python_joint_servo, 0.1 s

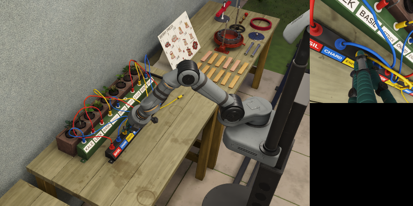R joints -53 23 41 108 -76 24 10, 615 277 71, 50 -10 -86, 85 -17 50, 16. Torso joints 756. Base. Camera -121 1398 1417, 35 -67 -66, -87 -49 3
arm.servo_j([-0.920, 0.401, 0.724, 1.879, -1.326, 0.412, 0.172])
arm.gripper.move(0.016)
torso.move(0.756)
base.move(0.000, 0.000, 0.000)

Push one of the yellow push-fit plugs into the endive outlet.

arm.servo_j([-0.884, 0.363, 0.780, 1.846, -1.256, 0.411, 0.108])
arm.gripper.move(0.006)
torso.move(0.754)
